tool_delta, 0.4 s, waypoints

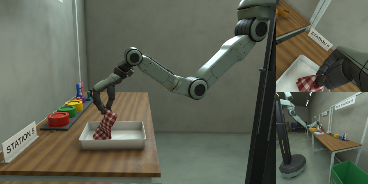R -143 264 821, 0 100 0, -100 0 -5, 0, tips 19 47 149, 27 62 151, 5 58 150, -16 59 146. Base. Camera 1246, 0 22 98, 100 -1 0

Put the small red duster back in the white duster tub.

R500454561500500500501t503530487i499480491m501492496r500500500 B500500500
